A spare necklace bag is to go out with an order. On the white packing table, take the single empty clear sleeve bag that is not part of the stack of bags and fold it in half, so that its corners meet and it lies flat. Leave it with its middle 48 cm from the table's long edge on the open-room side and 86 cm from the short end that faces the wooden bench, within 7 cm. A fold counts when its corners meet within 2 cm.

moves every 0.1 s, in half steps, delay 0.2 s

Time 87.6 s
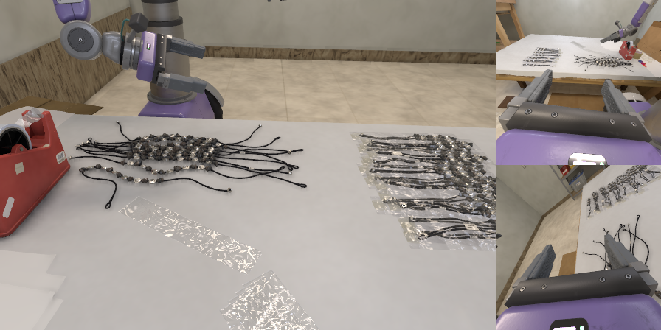C535 R477556421592530524510543410094e416469434 L531536562496519402401513507094e497464644

hold
L500502500
L500504500
R500498500e497498497 L500508500e500508500
Re496496494 L500514500e499514502
Re496498494 L500518500e499518502
Re496498494 L500520500e500520500
Re496498494 L500524500e500524500
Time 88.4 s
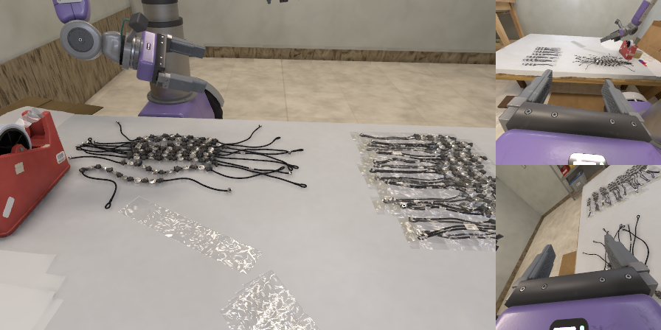C535 R477556421592530524510543410094e415468434 L531539562496519402401513507094e497467644

Re496498494 L500530500e500530500
Re494498493 L500532500e500532500
Re494498495 L500534500e500534500
Re495498496 L500538500e500538500
Re495498496 L500540500e500540500
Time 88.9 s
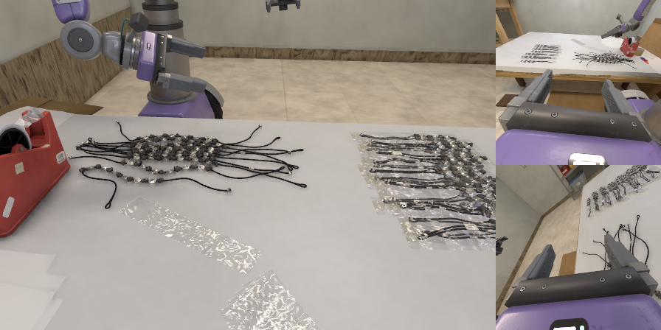C535 R477556421592530524510542410094e414468432 L531547562496519402401513507094e497476644

Re496500498 L500542500e500542500
R500498500e496500498 L500542500e500542500
Re498500499 L500544500e500544500
Re497500501 L500544500e500544500
Re497502503 L500542500e500542500
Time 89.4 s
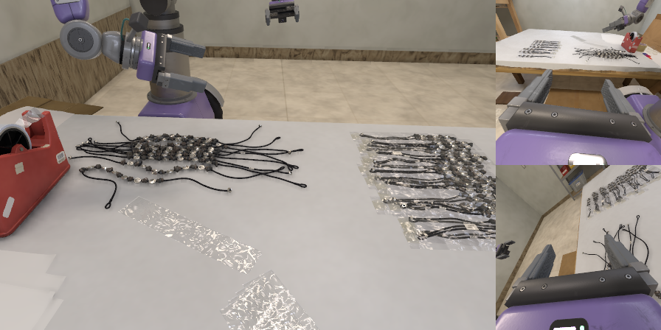C535 R477555421592530524510542410094e413468431 L531558562496519402401513507094e497488644

Re498502504 L500542500e500542500
Re500502504 L500542500e500542500
Re500504504 L500540500e500540500
R500500500e499504506 L500538500e500538500
Re499504506 L500536500e499536502
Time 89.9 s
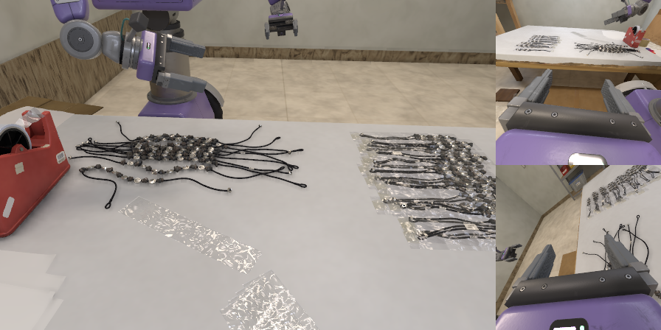C535 R477555421592530524510542410094e412468432 L531570562496519402401513507094e497499644

Re501504507 L500534500e499534502
Re502504505 L500530500e500530500
Re500504504 L500526500e500526500
R500502500e500504504 L500522500e500522500
Re500504504 L500520500e500520500
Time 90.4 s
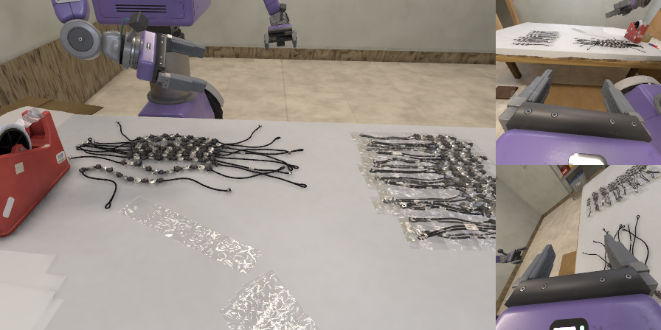C535 R477555421592530524510543410094e412469434 L531579562496519402401513507094e497508644

L500516500e500514500
L500510500
hold
L500502500
hold
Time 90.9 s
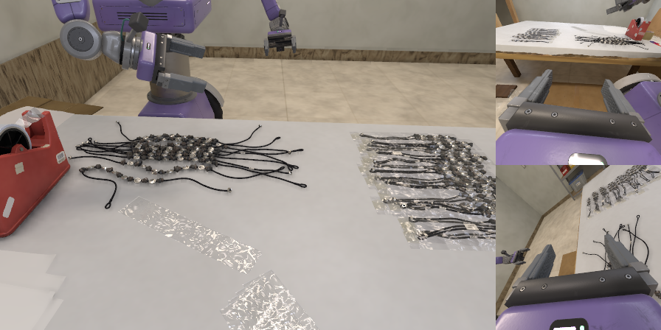C535 R477555421592530524510543410094e412469435 L531583562496519402401513507094e497511644

hold
hold
R501502494501504503500
R500502487502510505500
R498504475505520509500
R499506464508528512500
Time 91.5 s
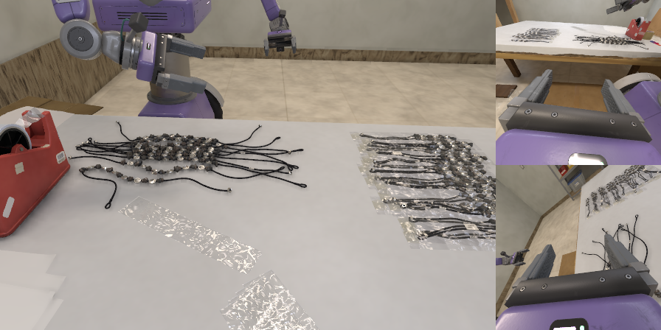C535 R477556420592531521506543410094e413468435 L531584562496519402401513507094e497511644

R500506458507530514500
R498508457506532516500
R498510457508532517500
R498512457509532515495
R498512457509532515500
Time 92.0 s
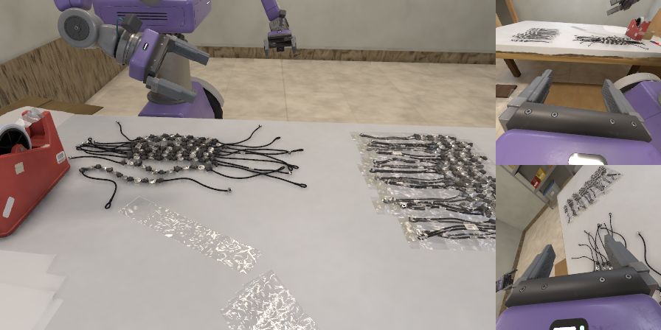C535 R477558409590543498475548416094e413463437 L531584562496519402401513507094e497511644

R495512458508534517490
R495514458506534516500
R495516458506532516495
R494516460509532515500
R494516460509532515495
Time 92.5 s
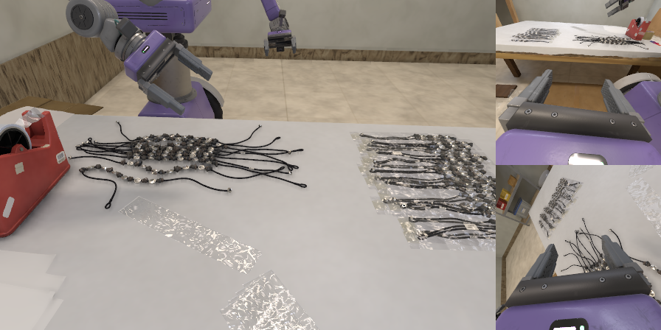C535 R475561397578557475444548433079e416459438 L531584562496519402401513507094e497512644

R492518459508532517500
R493518457506532516496
R492518459506534516500
R492520461508534517495
R492520461509532515500
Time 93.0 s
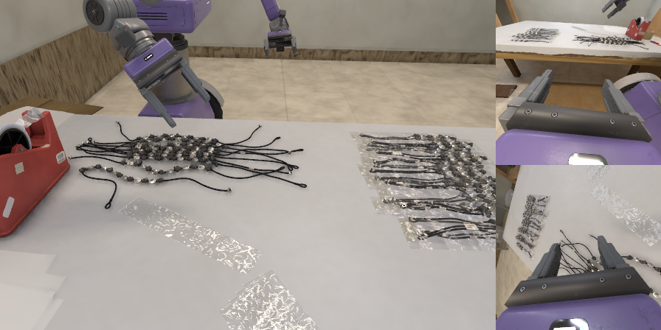C535 R474566386558569458420542457070e423458438 L531584562496519402401513507094e497512644

R492522461509532515495
R492524461508534517500
R492522461508534517495
R491522463506532516500e589514508
R491524463506532516496e596522511
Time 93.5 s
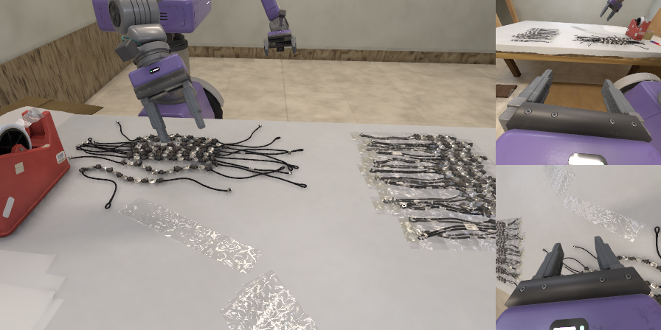C535 R471572375533580450406531488055e438459437 L531584562496519402401513507094e497511644

R492524461508534517500e589530512
R491524463508534517500
R490524465506534516500
R492524465506534516500e549554503
R492526465508532517500
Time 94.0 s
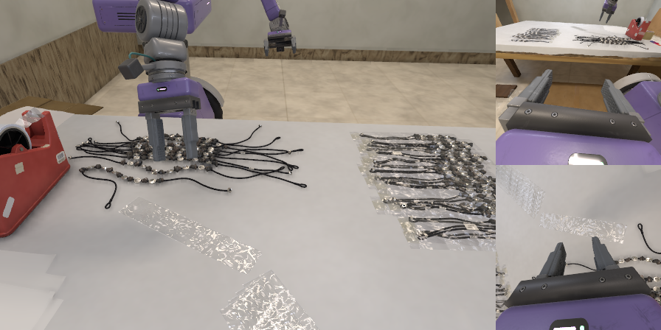C535 R469579365504586450403516520051e460469439 L531584562496519402401513507094e497512644

R490528465508532517500
R494526471507530514500e505572489
R494522475506524511500e492568488
R493518477501514507500e489556490
R498516481501506503500e488542492
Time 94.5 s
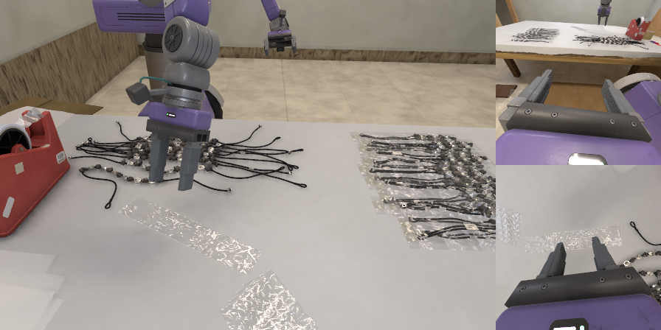C535 R467586357479589458412501547051e463487437 L531584562496519402401513507094e497512644

R498508490e491522496
Re496502498
hold
R503500499
hold
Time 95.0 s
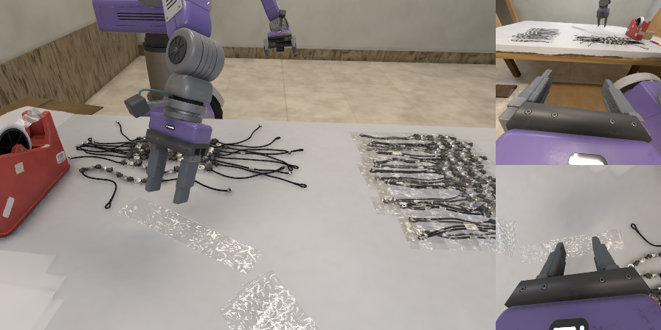C535 R467588354477588459413500549051e461493436 L531584562496519402401513507094e497512644

hold
R499512502
R498526504e492518498
R497542505498500499500e486530496
R497550507e490540498
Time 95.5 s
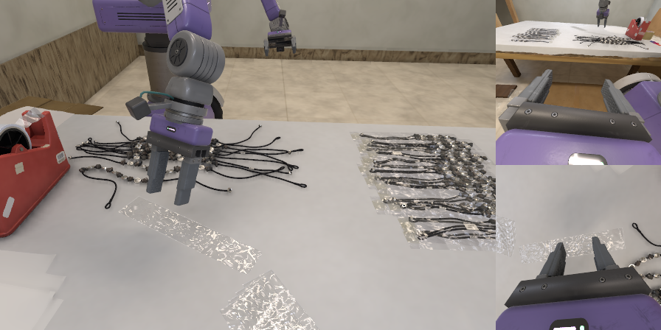C535 R467591355477588459413500549051e460495436 L531584562496519402401513507094e497512644

R499546506e491540500
R500538504499498502500e491538500 L500502500
R498526499
R501518498
R500514500
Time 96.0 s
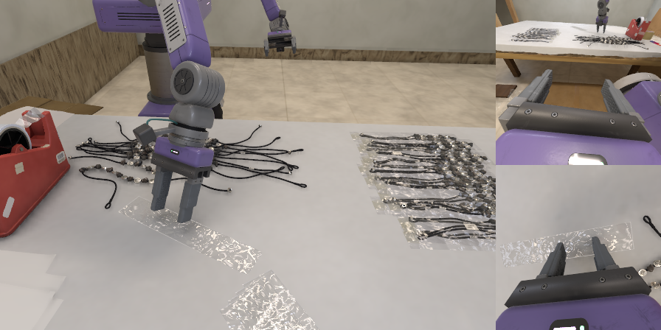C535 R466602356477588458412500548051e458505436 L531584562496519402401513507094e497512644

R499510502
R499506502501498498497
R500506504500494500496
R503506508500490500509
R504506511500486500500
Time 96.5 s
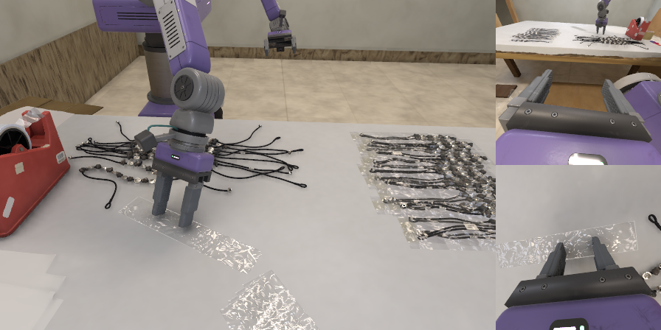C535 R466603356478588458411500546051e457506436 L531584562496519402401513507094e497512644

R505506513503482499500
R507506514503480499500
R507506514500482500500
R507506514500484500500
R506506511503488499500
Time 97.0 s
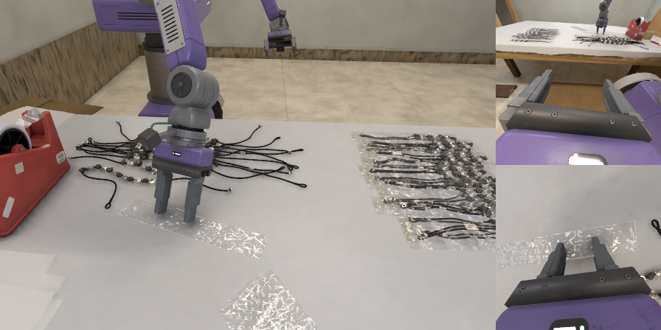C535 R468603358485588454405500532050e458499435 L531584562496519402401513507094e497512644

R503506508503492499500
R502500505500496500500
R503490503500498500500
R507474499
R513460495
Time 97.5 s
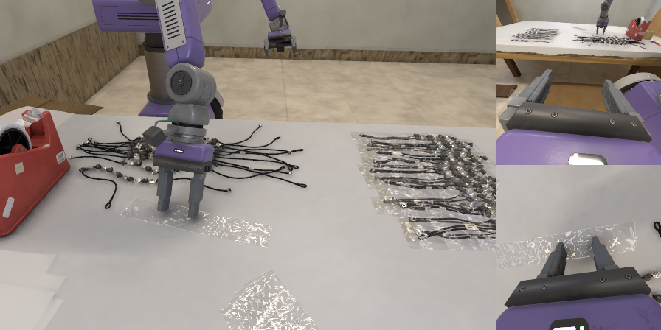C535 R469603360488588454403500525050e459496435 L531584562496519402401513507094e497512644

R526458492
R536464488
R534478489
R524490491
hold
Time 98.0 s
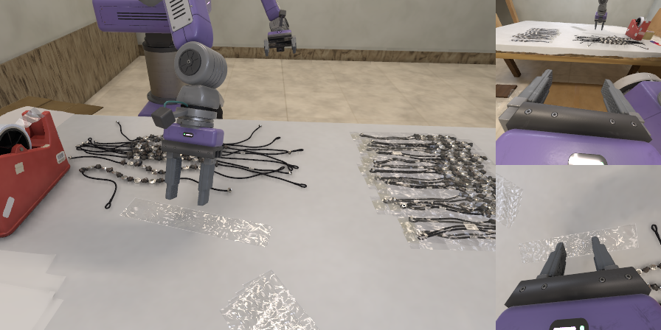C535 R476593358488588454403500525050e460492436 L531584562496519402401513507094e497512644

hold
hold
R500516500503500499500
R500530500
R498540499503500499500
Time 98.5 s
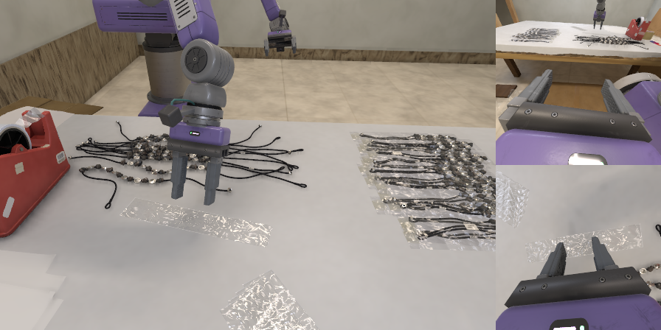C535 R477594357488588455403500525050e459494435 L531584562496519402401513507094e497512644

R498538499
R500530500502500501500
R500520500
R500516500
R500514500
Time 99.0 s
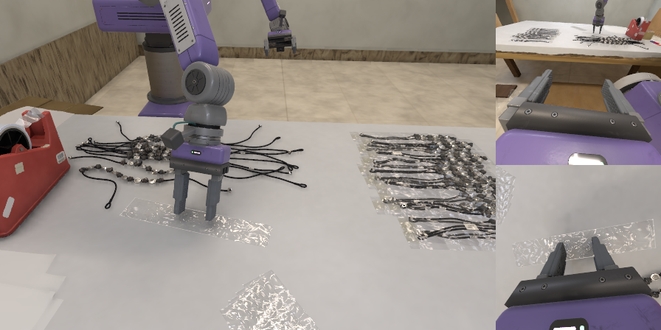C535 R477603357488589456403500525050e458504436 L531584562496519402401513507094e497512644

hold
hold
R499510502500500500495
hold
hold
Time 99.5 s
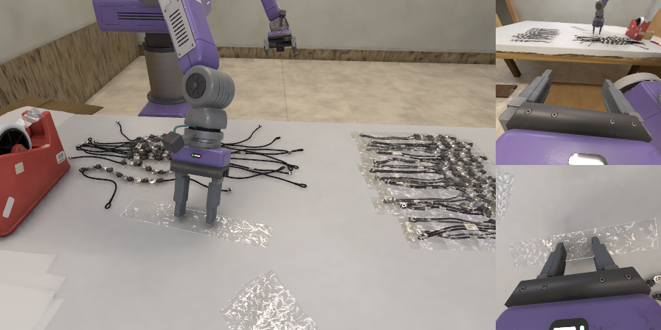C535 R477603357488589456403500526050e458506436 L531584562496519402401513507094e497512644

hold
hold
hold
R498512504502500501496
hold
hold
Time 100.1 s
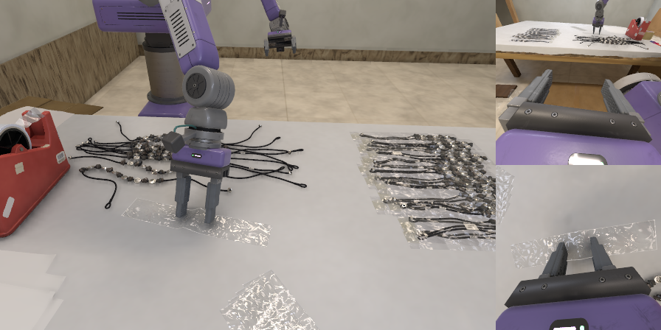C535 R477603357488589456403500525042e458506436 L531584562496519402401513507094e497512644

hold
R498512504502500501491
hold
hold
hold
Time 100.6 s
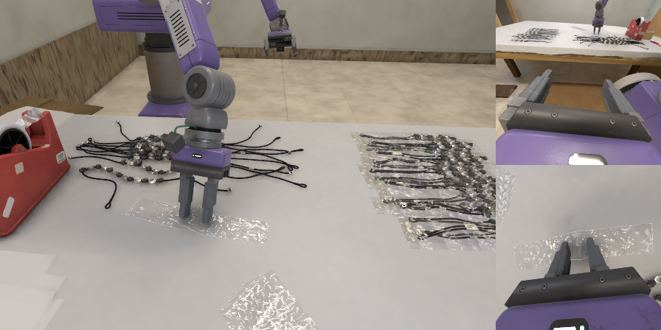C535 R477603357488589456403500525033e458506436 L531584562496519402401513507094e497512644

R497512503502500501492
hold
hold
hold
R496512505500500500490
R496512505500500500490
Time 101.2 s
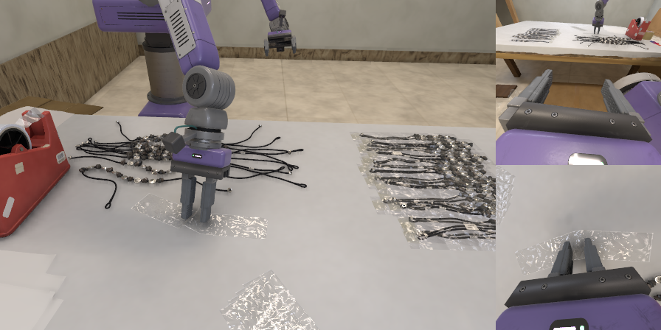C535 R477603357488589456403500525026e458506436 L531584562496519402401513507094e497512644

hold
R498512504502500501503
R498512504502500501494
hold
R498512504502500501494
hold
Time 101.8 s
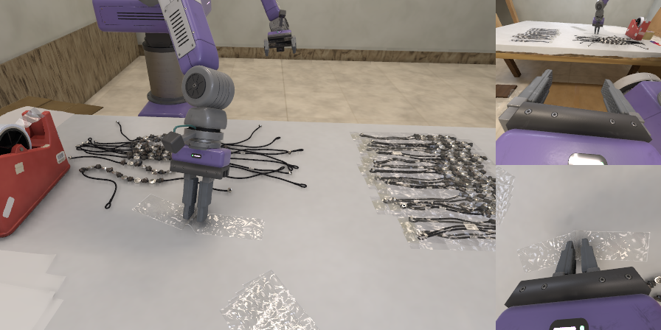C535 R477603357489589455403500525016e458506436 L531584562496519402401513507094e497512644

hold
hold
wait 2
R497508505502500501495
R497504505502500501495
R498500504502500501495
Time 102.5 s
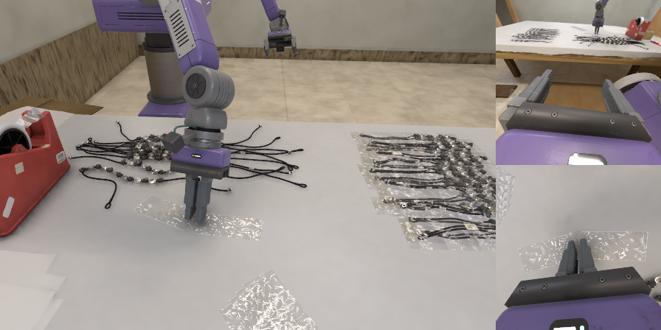C535 R477603357489589455403500525010e458505436 L531584562496519402401513507094e497512644

hold
hold
hold
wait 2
R502488501
R504476500499500497500
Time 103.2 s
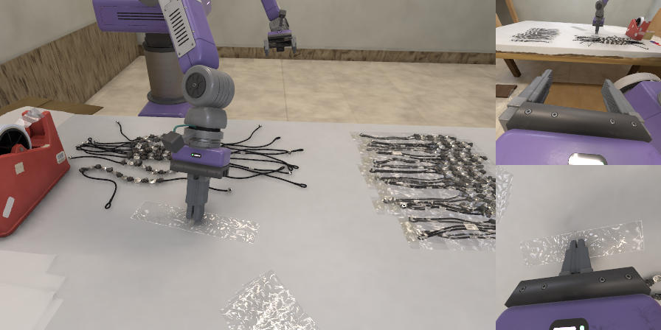C535 R477603357488589456403500525003e458505436 L531584562496519402401513507094e497512644

R512462499496500489500
R518454499494500480500
R522446499494500471500
R526444501493500464500
R530446501491500463500
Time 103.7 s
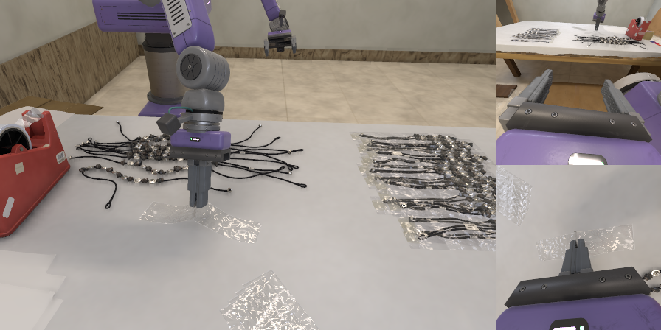C535 R481593357501588453404514525003e457490434 L531584562496519402401513507094e497512644

R535448501491500463500
R539452501491500463500
R538456500491500463500
R542458500491500463500e487480500
R542462500491500463500e481488498
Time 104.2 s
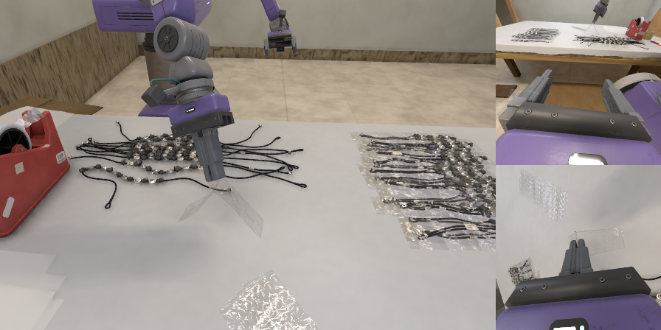C535 R490579357531578445416549522003e454477435 L531584562496519402401513507094e497512644

R544466500490500465500
R545468499490500465500
R547472499491500463500
R544476500491500463500
R546480501491500463500
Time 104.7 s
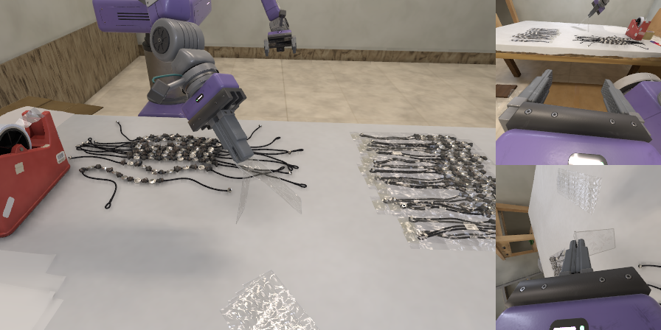C535 R502569357554557439438577517003e451476434 L531584562496519402401513507094e497512644

R542482500489500462500
R542486500489500462500
R542488500491500463500
R538492500490500465500
R535496501490500465500
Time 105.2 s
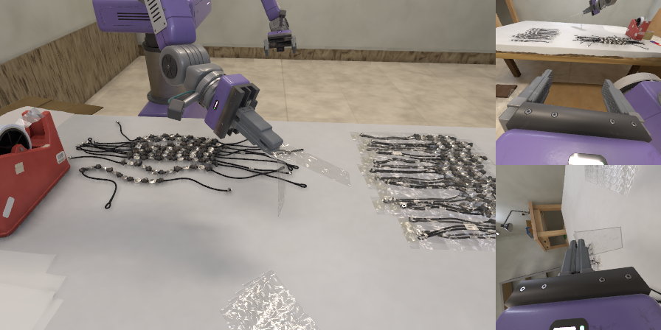C535 R514564357570529435469595509003e450487433 L531584562496519402401513507094e497512644

R532500502491498463500
R530502501489500462500
R524504500490500465500
R522506501491500467500
R513506500494500475500
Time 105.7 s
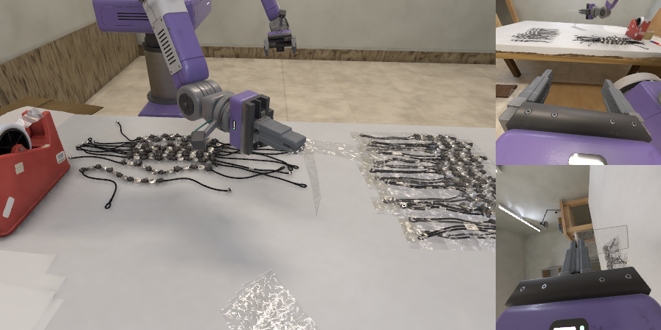C535 R523564357575497434503600499003e451508434 L531584562496519402401513507094e497512644

R506506501496500485500
R502500501497500492500
hold
hold
hold
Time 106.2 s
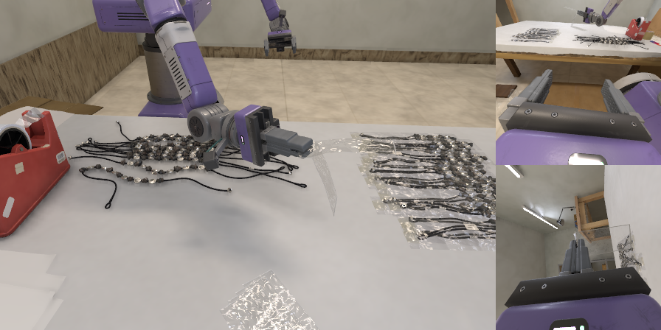C535 R525565357574485434517598496003e453519438 L531584562496519402401513507094e497512644

hold
hold
hold
R500508500
R497518501499502497500
R492532503
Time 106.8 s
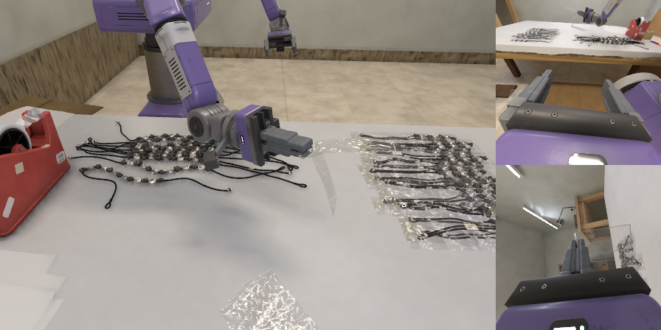C535 R525566357573485434517598496003e453520438 L531584562496519402401513507094e497512644

R483542503
R471542506501500503500
R460538510502500505500
R455532512504500511500
R452530513504500515500
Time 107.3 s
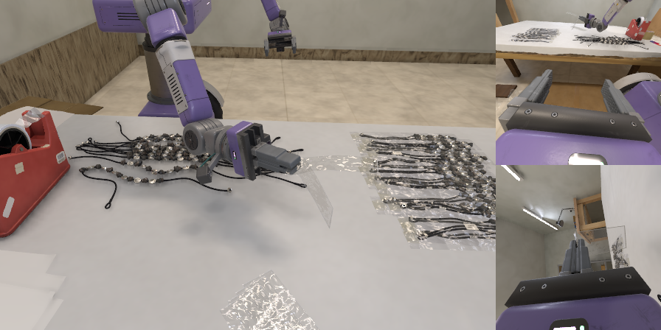C535 R519576359573485433516599496003e451529442 L531584562496519402401513507094e497512644

R452528513505500518500
R452530513505498522500e479460479
R456532510507498528500
R462532511509500533500
R467528509508500535500
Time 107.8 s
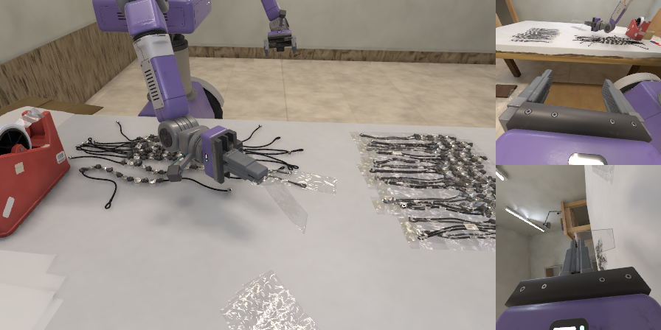C535 R506584362575503434496600501003e444518435 L531584562496519402401513507094e497512644

R475524506508500535500
R480524504510500535500
R485524504510500535500
R488522503510500535500
R488522503510500535500
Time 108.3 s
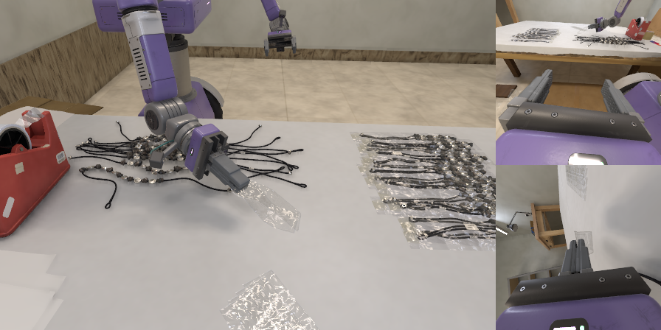C535 R499591364568533435464593509003e444505432 L531584562496519402401513507094e497512644

R489520504509500537500
R492520503509500537500
R495518502509500533500
R493514501508500526500
R496510500507500519500
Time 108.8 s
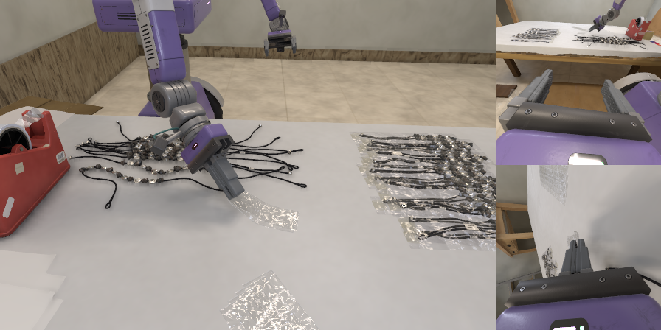C535 R496597365553559439435574517003e451496433 L531584562496519402401513507094e497512644

R498506499503500512500
hold
hold
hold
R500498500500502500513
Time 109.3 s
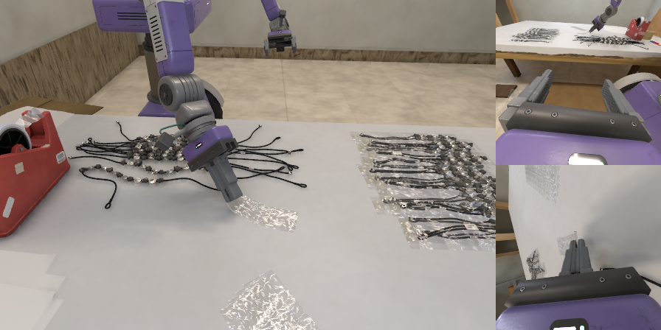C535 R495599365546566441428567519003e454495434 L531584562496519402401513507094e497512644

R499496502
R498494504501498503500
R496494505501498507516
R492492507501498512500
R488488512502496519500
R487484514502494525500
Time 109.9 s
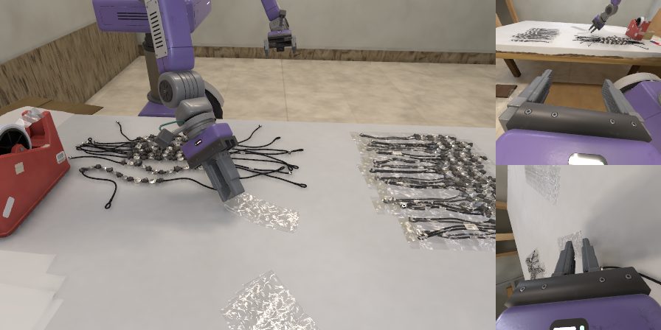C535 R495597366544568441426564519019e456491434 L531584562496519402401513507094e497512644

R487484514504494530500e547464522
R492486507505494533500e554472527
R500488500503494532500e548486524
R508492493503492532500e545500523
R515496487504492535500
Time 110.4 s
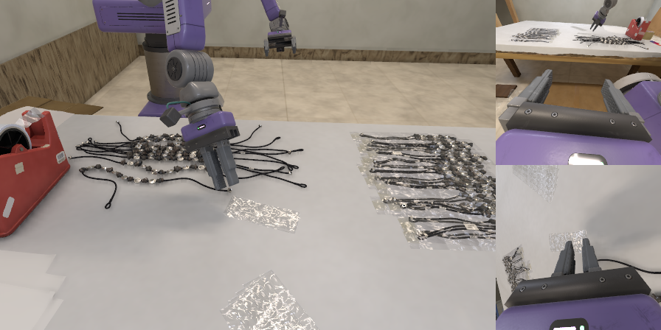C535 R492593369528579446411542516019e467483440 L531584562496519402401513507094e497512644

R519498482504494535500
R523498480503494532500
R522500477502494529500
R521500479502496525500
R514500484502498519500
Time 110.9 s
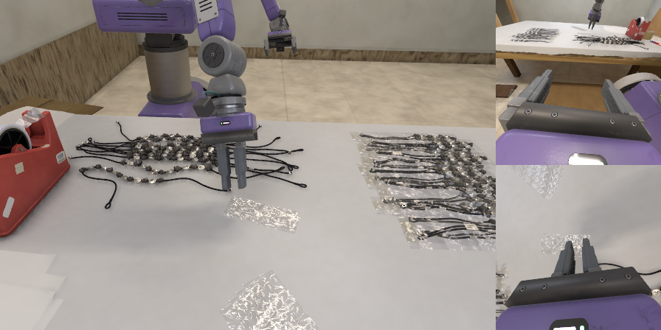C535 R497592364506586449401513510019e471489442 L531584562496519402401513507094e497512644

R509500491501498512500
hold
hold
hold
hold
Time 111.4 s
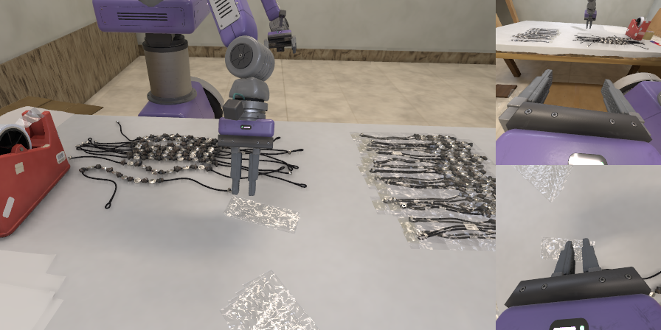C535 R499592361496587450400500508019e472496442 L531584562496519402401513507094e497512644

R497508503500506500518
R493518506502514501500
R493528506503516499500
R493534506503514499500
R494532504500508500500
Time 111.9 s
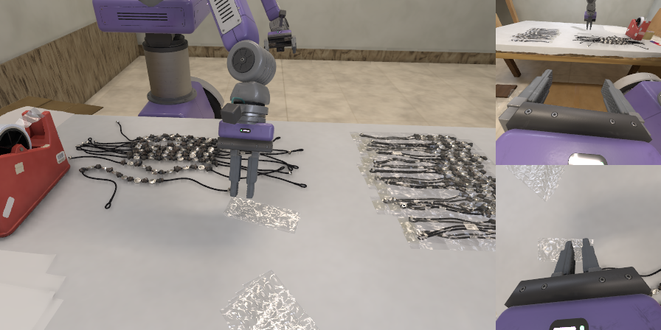C535 R498596362492587452401500516019e472500442 L531584562496519402401513507094e497512644

R495524502
R496516500
R496514500
R497514501
R498512499
